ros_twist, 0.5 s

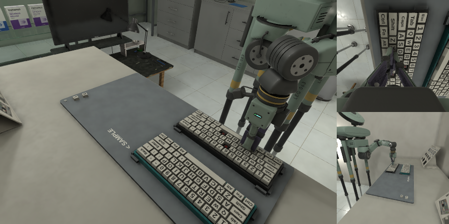R 524 190 52, 0 0 -100, 99 14 0, 0. Camera 949 334 440, -51 -59 -62, -79 60 8

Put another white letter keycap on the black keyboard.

twist: {linear: {x: 0.092, y: -0.148, z: 0.026}, angular: {x: -0.01, y: 0.00, z: -0.49}}
gripper: {position: 0.026}
